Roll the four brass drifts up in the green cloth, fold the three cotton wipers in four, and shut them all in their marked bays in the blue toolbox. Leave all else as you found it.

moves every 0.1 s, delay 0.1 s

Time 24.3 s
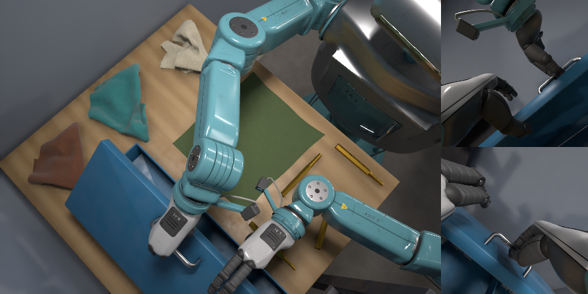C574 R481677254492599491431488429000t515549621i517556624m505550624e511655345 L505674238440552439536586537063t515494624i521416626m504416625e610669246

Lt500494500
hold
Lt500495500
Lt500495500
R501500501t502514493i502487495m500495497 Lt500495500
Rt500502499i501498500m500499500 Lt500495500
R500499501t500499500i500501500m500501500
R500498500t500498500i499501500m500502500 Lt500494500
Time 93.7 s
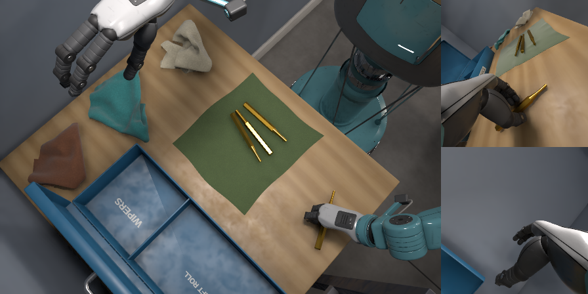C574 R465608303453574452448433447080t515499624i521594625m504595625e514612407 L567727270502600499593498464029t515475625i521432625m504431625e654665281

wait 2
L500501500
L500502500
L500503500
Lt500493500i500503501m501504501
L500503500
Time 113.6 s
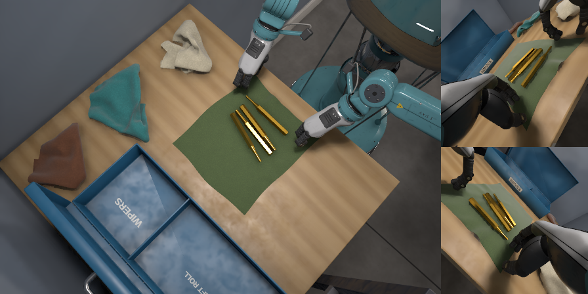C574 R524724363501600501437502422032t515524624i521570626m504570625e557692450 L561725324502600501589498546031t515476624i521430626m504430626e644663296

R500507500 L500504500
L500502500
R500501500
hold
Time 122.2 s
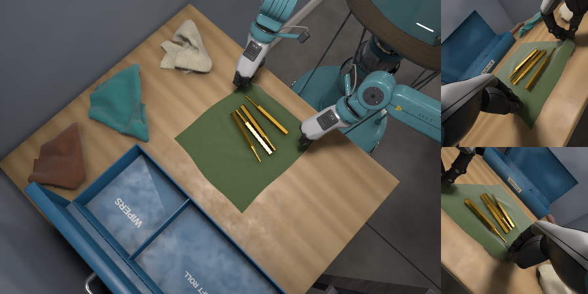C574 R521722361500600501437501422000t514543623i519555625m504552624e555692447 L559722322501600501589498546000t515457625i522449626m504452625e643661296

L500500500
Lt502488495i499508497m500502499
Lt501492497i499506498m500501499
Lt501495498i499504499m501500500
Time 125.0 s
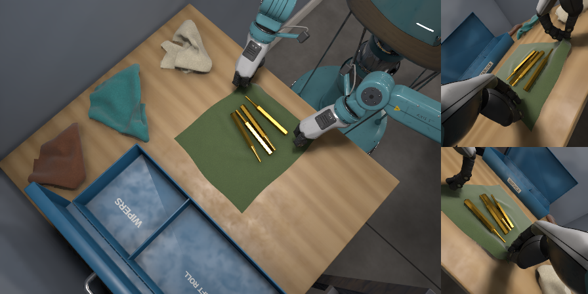C574 R521722361500600501437501422000t514543623i519555625m504552624e555692447 L558722322501600501590498544018t515470624i521437626m504437625e643662296

L499503502m500489500
L499503502t501506500
L500503501
L500504501
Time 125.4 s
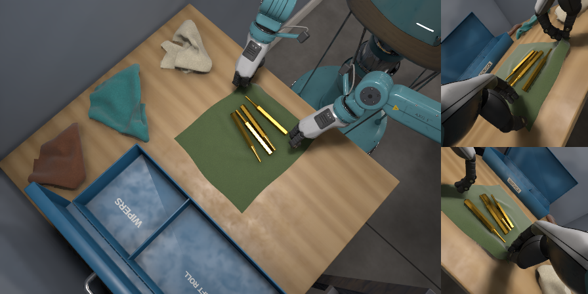C574 R521722361500600501437501422000t514543623i519555625m504552624e555692447 L558724323501600501590498544044t515482624i521424626m504424625e643662297

L499504501
L499504500
L500504500
L500504500
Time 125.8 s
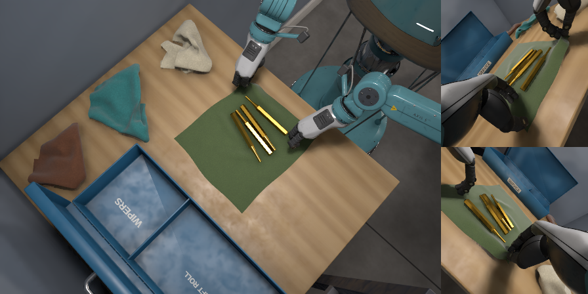C574 R521722361500600501437501422000t514543623i519555625m504552624e555692447 L558725323501600501590498544044t515483624i521424626m504424625e643663297

hold
L500501500
hold
hold
L500500500
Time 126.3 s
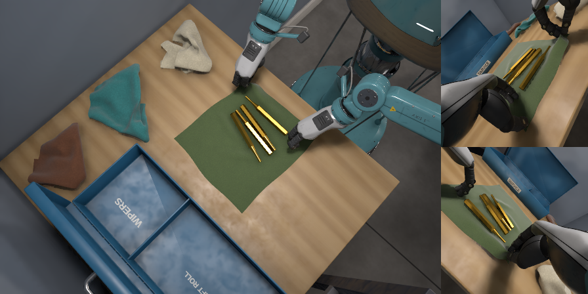C574 R521722361500600501437501422000t514543623i519555625m504552624e555692447 L558726323501600501590498544044t515483624i521424626m504424625e643664298

L500501500
L500503500
L500504500
L500505500
L501506500500500499500
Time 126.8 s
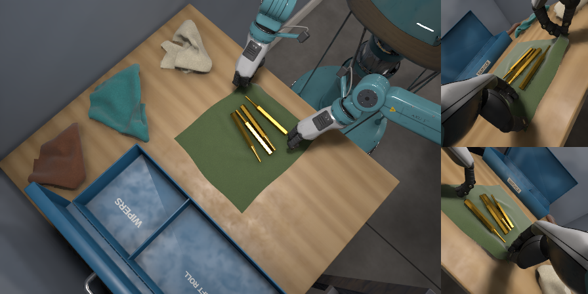C574 R521722361500600501437501422000t514543623i519555625m504552624e555692447 L558727323500600501590499544044t515483624i521425625m504424625e643664298

L501505501t500499500i500501500m500501500
Lt500495500i500505500m500504500
hold
Lm500504500
Lt500496500i500505500m500504500
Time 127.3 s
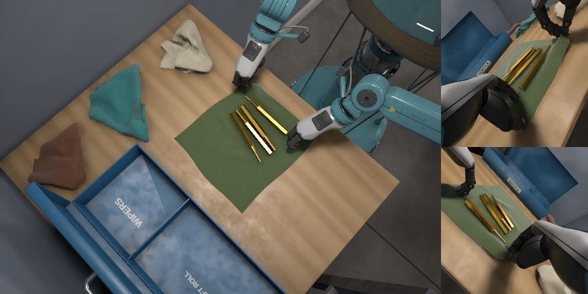C574 R521722361500600501437501422000t514543623i519555625m504552624e555692447 L557727323500600500590500544037t515479624i521427625m504427625e642664298

Li500505500m500504500
Lm500504500
L503506500t500497500i500505500m500504500
Li500506500m500504501
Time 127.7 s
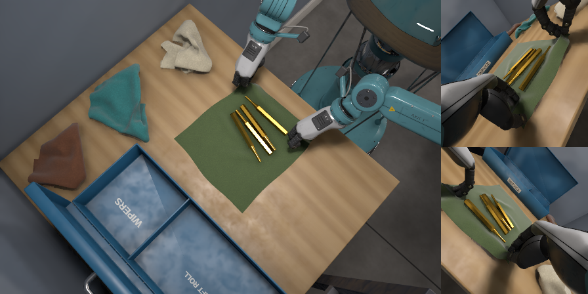C574 R521722361500600501437501422000t514543623i519555625m504552624e555692447 L557727323500600500590500544030t515476624i521430626m504432625e643664298

Lt500497501i500501500m500504501
L503506501t500497500m500505500
Lt500496500m500506499
L503505501t500495500m500506500
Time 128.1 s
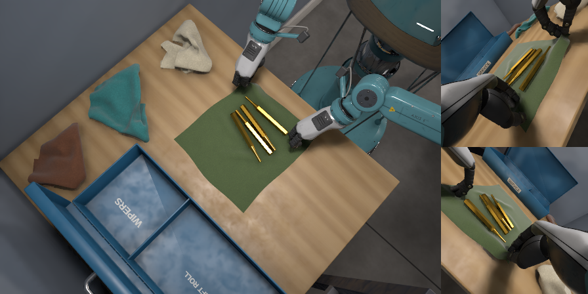C574 R521722361500600501437501422000t514543623i519555625m504552624e555692447 L557727323500600500590500544025t515473624i521430626m504437625e643664298

Lm500505500
Lt500496500m500505500
Lt500495500m500505500
Lt500495500m500505500
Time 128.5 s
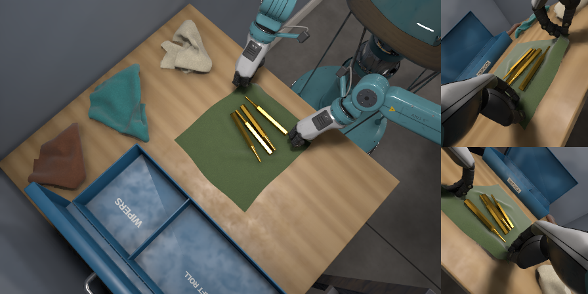C574 R521722361500600501437501422000t514543623i519555625m504552624e555692447 L558727323500600500590499544018t516469625i521430626m504443625e643664298

Lt500495500m500505500
Lt500495500m500506500
Lt500495500m501500500
Lt500495500m500499500
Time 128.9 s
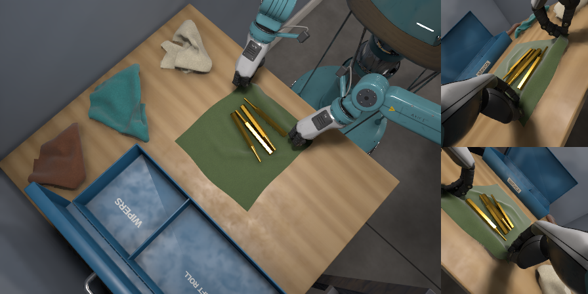C574 R521722361500600501437501422000t514543623i519555625m504552624e555692447 L558727323501600501590499544009t515464625i521432625m504448626e642664298

Lt500494500
Lt500494500
Lt500493500
Lt500493499
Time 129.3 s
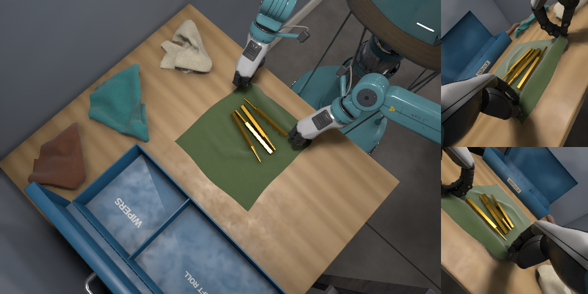C574 R521722361500600501437501422000t514543623i519555625m504552624e555692447 L558727324501600501590499544007t515460626i521431626m504446626e642664298

L501505498t500495498i500503499m500502499
Lt501490497i500507499m501506499
L501504499t501488496i500509498m501507498
Lt501489496
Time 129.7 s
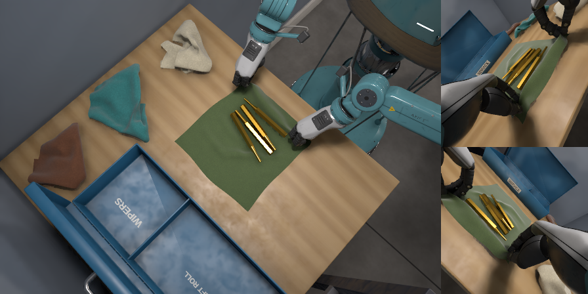C574 R521722361500600501437501422000t514543623i519555625m504552624e555692447 L558727323501600501590499544001t516456625i521434625m504446626e642664298

L502505500i500504499
Lt499490497i500503500m500506498
Lt499490497
L502505500
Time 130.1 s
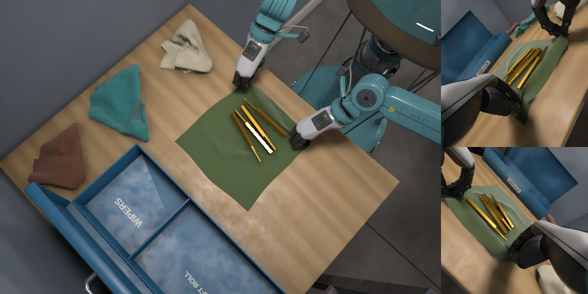C574 R521722361500600501437501422000t514543623i519555625m504552624e555692447 L558727323501600501590499544000t517454625i521438624m504447626e642664298

Li500503499m500506498
hold
Lt499490496
Lm501506498
L500500500500500500500t499489496i500503499
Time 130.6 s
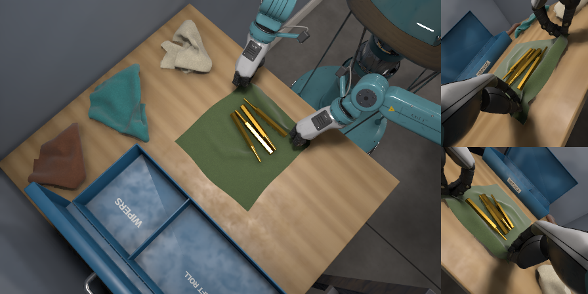C574 R521722361500600501437501422000t514543623i519555625m504552624e555692447 L557727323501600500590499544000t517454625i521439624m504448626e642664298

L501501500t500484494i500507498m501508497
L502502500500500499500t500481492i499509497m500509496
L503501500t500481492
L502498499
L500494498
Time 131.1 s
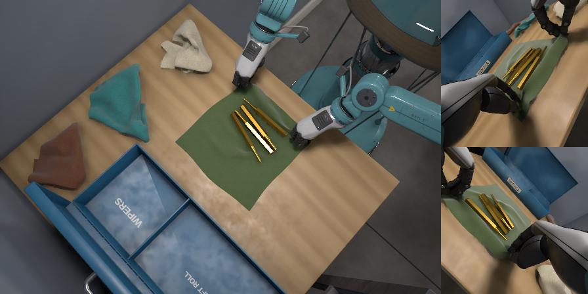C574 R521722361500600501437501422000t514543623i519555625m504552624e555692447 L558726323502600500590498544000t517451624i521439624m503450625e642664298

L499492497
L498492497
L497493496
L498495497
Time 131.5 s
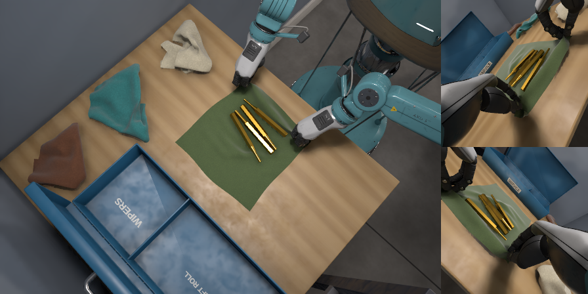C574 R521722361500600501437501422000t514543623i519555625m504552624e555692447 L557723322502600500590498544000t517451624i521438624m503451625e642662297

hold
L500499500
hold
hold
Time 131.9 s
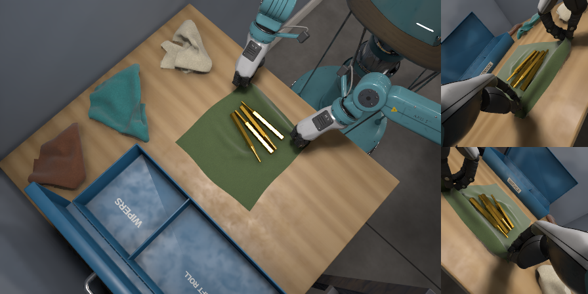C574 R521722361500600501437501422000t514543623i519555625m504552624e555692447 L557723321502600500590498544000t517451624i521438624m503451625e642662297

hold
R498499498 L499499499
R496498495 L498497498
R494496493 L496495496
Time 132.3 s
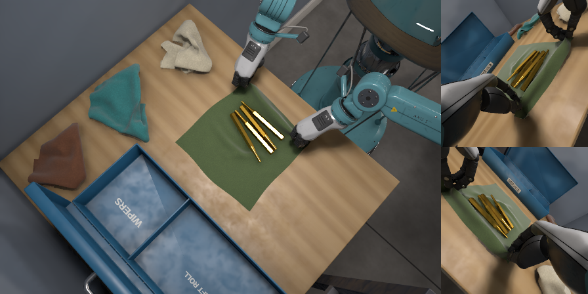C574 R520721360500600501437501422000t514543623i519555625m504552624e555692446 L557722321502600500590498544000t517451624i521438624m503451625e642662297

R492495491 L495494494
R490495490 L495494493
R490495490 L494495493
R491496490 L494496493
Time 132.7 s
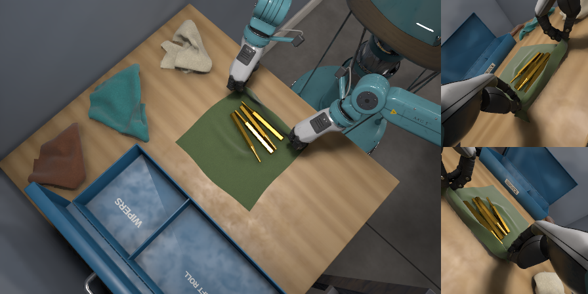C574 R517719356500600501437501422000t514543623i519555625m504552624e552691441 L554720318502600500590498544000t517451624i521439624m503451625e641660296

R491497490 L493497493
R491499490 L493498493
R490499490 L493498493
R490499490 L493499492
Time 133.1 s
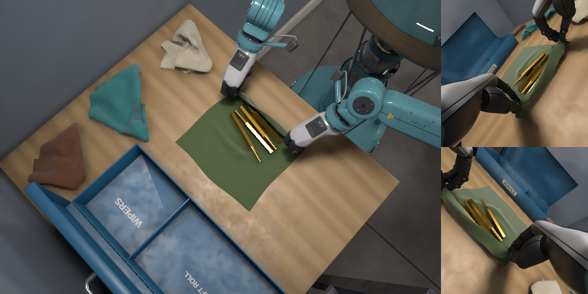C574 R513718352501600501437501422000t514543623i519555625m504552624e549690436 L551719316502600501590498544000t517451624i521439624m503451625e639659296

R490499489 L493499492
R489499489 L493499493e495495499
R490499490 L493499493
R490499490 L493499492
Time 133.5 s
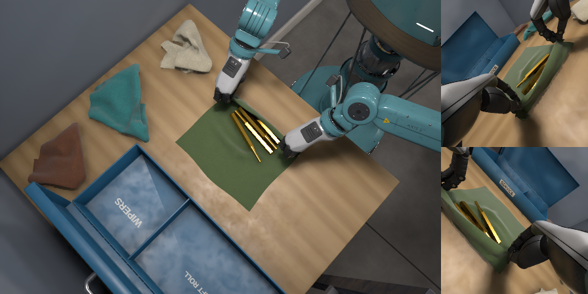C574 R508718347501600501437501422000t514543623i519555625m504552624e547688432 L548718312502600500590498544000t517451624i521439624m503451625e637657296

R490499490 L493499492
R491499491 L494499493
R492500492 L495500495
R494500494 L496500496
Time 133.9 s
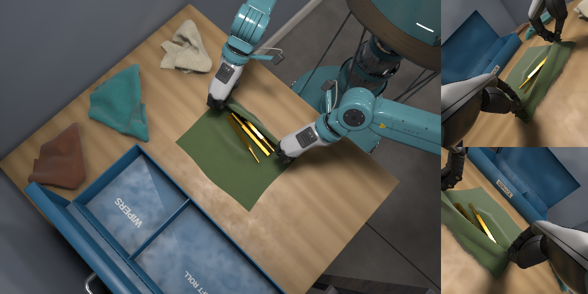C574 R504718343501600501437501422000t514543623i519555625m504552624e545686427 L546718310502600500590498544000t517451624i521439624m503451625e635657297

R496500495 L497500497
R498500498
hold
hold
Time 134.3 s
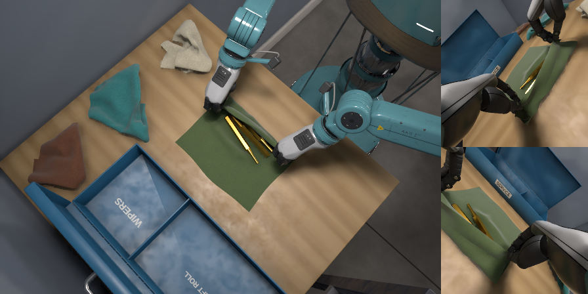C574 R503718342500600501437501422000t514543623i519555625m504552624e544686426 L545718309502600500590498544000t517451624i521439624m503451625e635656297

hold
hold
hold
hold
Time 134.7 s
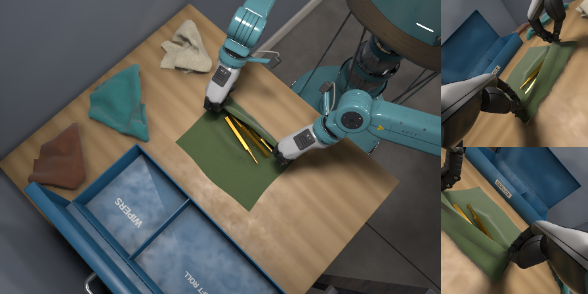C574 R503718342500600501437501422000t514543623i519555625m504552624e544686426 L545718309502600500590498544000t517451624i521439624m503451625e635656297

hold
hold
hold
hold
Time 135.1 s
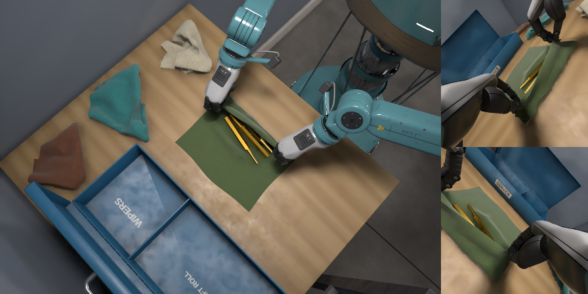C574 R503718342500600501437501422000t514543623i519555625m504552624e544686426 L545718309502600500590498544000t517451624i521439624m503451625e635656297

hold
hold
hold
hold
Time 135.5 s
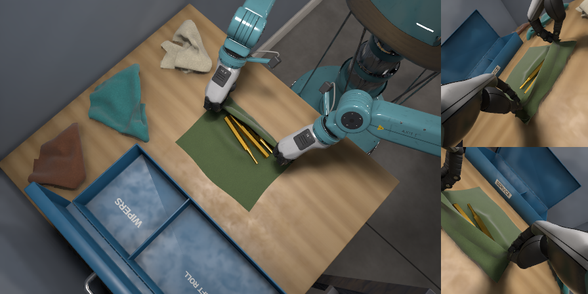C574 R503718342500600501437501422000t514543623i519555625m504552624e544686426 L545718309502600500590498544000t517451624i521439624m503451625e635656297

hold
hold
hold
hold
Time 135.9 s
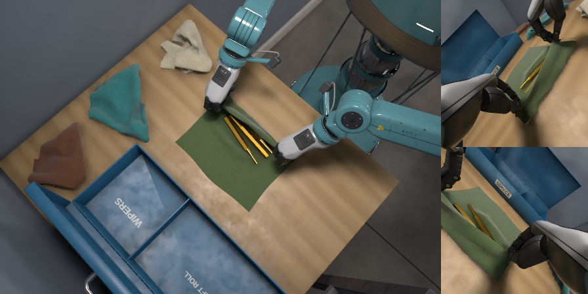C574 R503718342500600501437501422000t514543623i519555625m504552624e544686426 L545718309502600500590498544000t517451624i521439624m503451625e635656297

hold
hold
hold
hold
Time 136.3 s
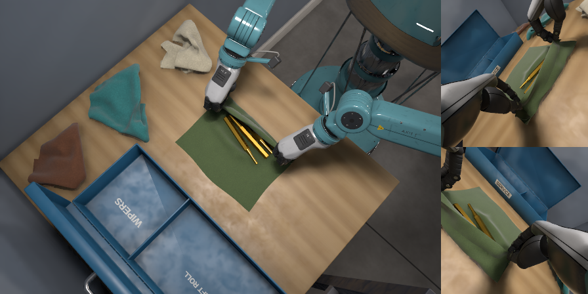C574 R503718342500600501437501422000t514543623i519555625m504552624e544686426 L545718309502600500590498544000t517451624i521439624m503451625e635656297

hold
hold
hold
hold
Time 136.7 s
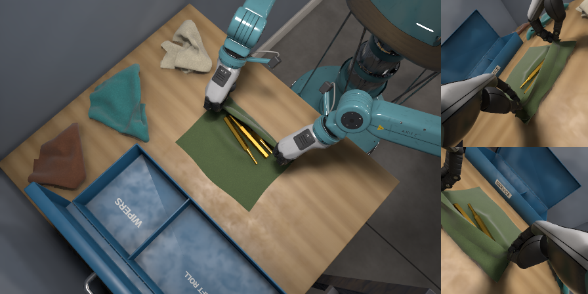C574 R503718342500600501437501422000t514543623i519555625m504552624e544686426 L545718309502600500590498544000t517451624i521439624m503451625e635656297

hold
hold
hold
hold
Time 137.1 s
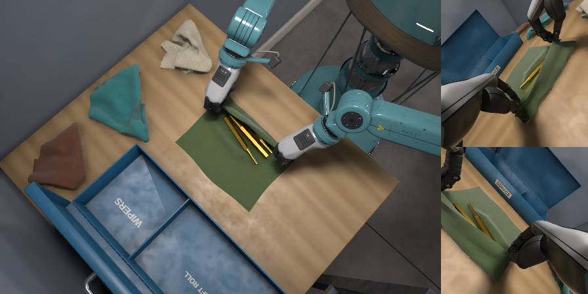C574 R503718342500600501437501422000t514543623i519555625m504552624e544686426 L545718309502600500590498544000t517451624i521439624m503451625e635656297

hold
hold
hold
hold
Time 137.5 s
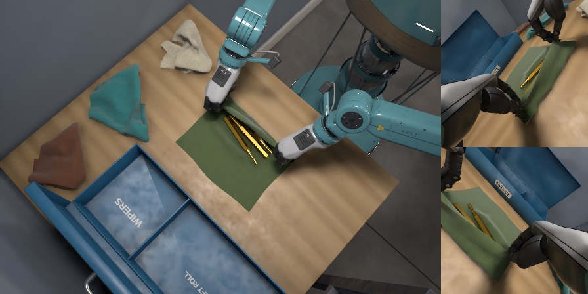C574 R503718342500600501437501422000t514543623i519555625m504552624e544686426 L545718309502600500590498544000t517451624i521439624m503451625e635656297

hold
hold
R498500498 L498500498
R496500496 L496500496
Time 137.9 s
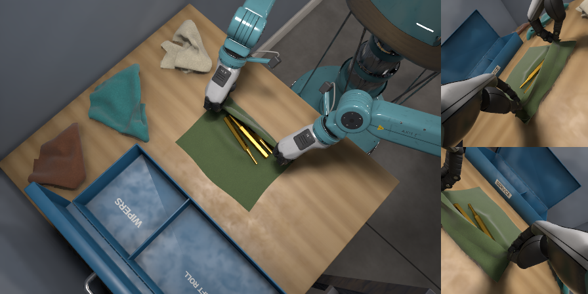C574 R503718342500600501437501422000t514543623i519555625m504552624e544686426 L545718309502600500590498544000t517451624i521439624m503451625e635656297

R494501493 L494501493
R492501492 L493501491
R491501492 L492501490
R491501492 L492501490
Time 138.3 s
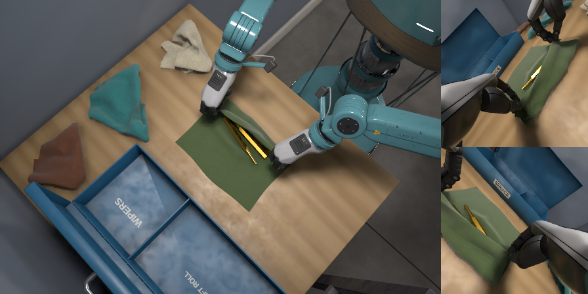C574 R500718339501600501437501422000t514543623i519555625m504552624e543684423 L542719305502600501590498544000t517451624i521439624m503451625e633656298

R492501491 L491502490
R492502491 L491502490
R491503492 L492503491
R491503493 L492503491
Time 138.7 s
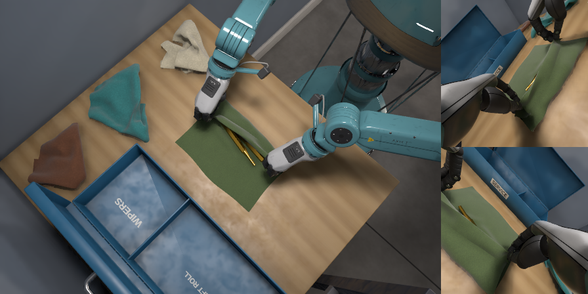C574 R497719335501600501437501422000t514543623i519555625m504552624e541682419 L538720301502600501590498544000t517451624i521439624m503451625e630655299

R492503492 L492503491
R492505492 L492504491
R492506492 L492505492
R493506493 L493506492
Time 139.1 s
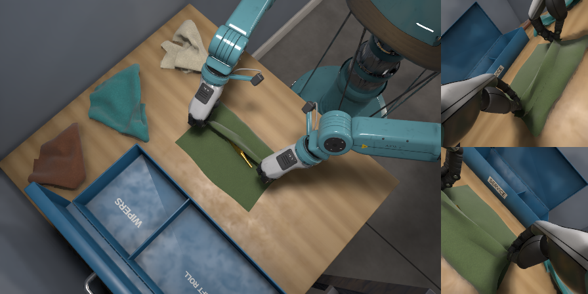C574 R493721332501600501437501422000t514543623i519555625m504552624e540680415 L535721298502600501590498544000t517451624i521439624m503451625e627655302

R494506494 L494506493
R496506496e495494498 L495506494
R497505497e493494500 L496505497
R497504498e494496501 L497504498
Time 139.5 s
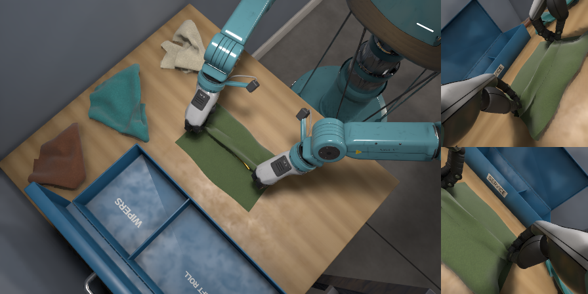C574 R491723330500600501437501422000t514543623i519555625m504552624e538677413 L532723295502600501590498544000t517451624i521439624m503451625e624655304

hold
L500501499
hold
hold
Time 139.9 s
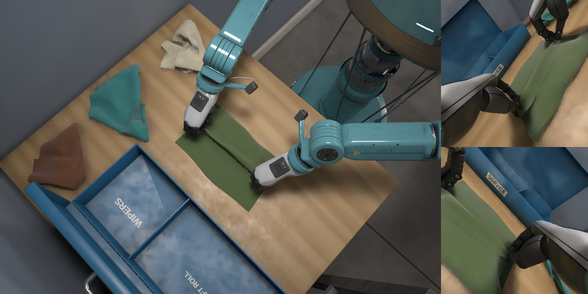C574 R491724329500600501437501422000t514543623i519555625m504552624e538677413 L532724295502600500590498544000t517451624i521439624m503451625e623656305

hold
hold
R499501500 L498501499
R499503500 L497503497
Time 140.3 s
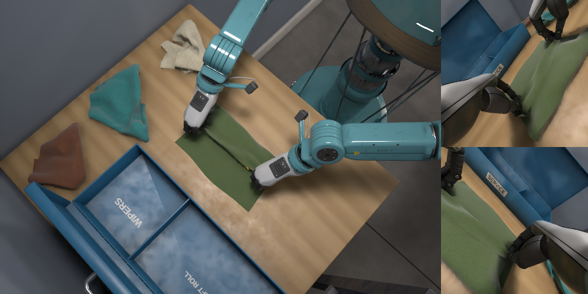C574 R491724329500600501437501422000t514543623i519555625m504552624e537677413 L532724295502600500590498544000t517451624i521439624m503451625e623656305

R499504499 L497504497
R499504499 L498504497
R500503499 L498503498
R500502500 L499502499
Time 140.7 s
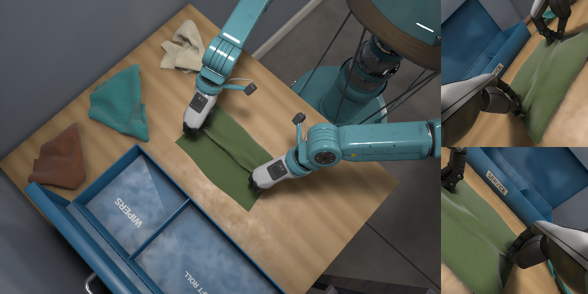C574 R490726329500600501437501422000t514543623i519555625m504552624e538677412 L531726294502600500590498544000t517451624i521439624m503451625e621656307

R500501500
hold
hold
hold
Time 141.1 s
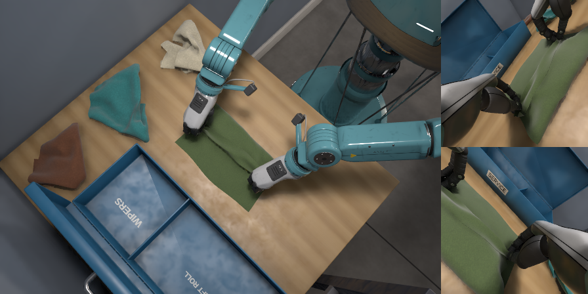C574 R490726329500600501437501422000t514543623i519555625m504552624e538677412 L531726294502600500590498544000t517451624i521439624m503451625e621656307

Rt505528485 Lt500484493
Rt503519491i501485494m500495498 Lt499492496i500508498m501502498
Rt502504498i502496498m500502500 Lt498505500i500505500m501495500
Rt501493501i501503500m500506501 Lt498513500i500503501m501491500
Rt500492502i500504501m500506501 Lt497514500i500503501m501490501
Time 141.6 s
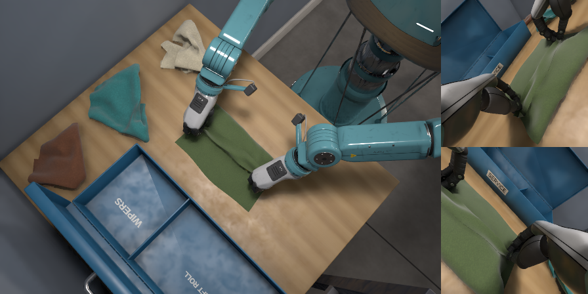C574 R490726329500600501437501422000t515542623i521555625m504554624e538677412 L531726294502600500590498544000t518454624i521440625m504449624e621656307

Rt500491502i500504501m500505501 Lt497513500m501491501
Rt500496501i500502501m500502501 Lt499506500m500497500
Lt500501500
Rt500497500i500503500m500503500 Lt500502500i500496500m500498500
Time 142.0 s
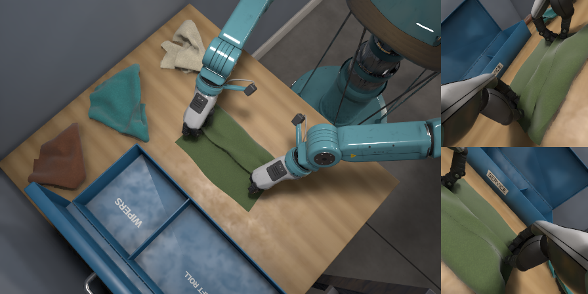C574 R490726329500600501437501422010t515534624i521559625m504559625e538677412 L531726294502600500590498544011t515467624i521442626m504440625e621656307

hold
R500499500
Lm500499500
Rt500497500i500503500m500503500 L500499500t500503500i500497500m500497500
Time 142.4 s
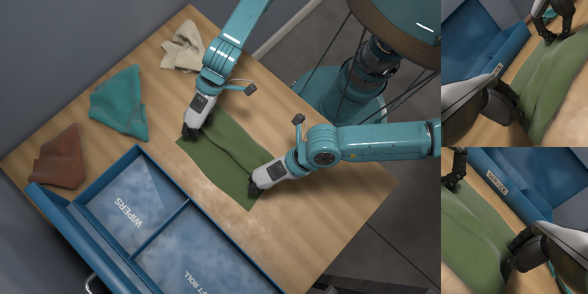C574 R490726329500600501437501422015t515532624i521562625m504562625e538677412 L531726294502600500590498544016t515468624i521438626m504438625e621656307

R500499500 L500498500
R500498500 L500497499
R499495501 L500495499
R498492501 L501492498
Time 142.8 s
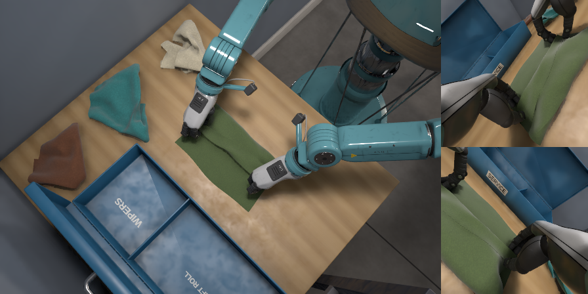C574 R490725329500600501437501422020t515529624i521564625m504564625e537677413 L531725293502600500590498544021t515471624i521435626m504435625e622656306

R497489502 L501489497e503492493
R495487502 L502487496
R494485503 L503486494
R495486503 L503486495
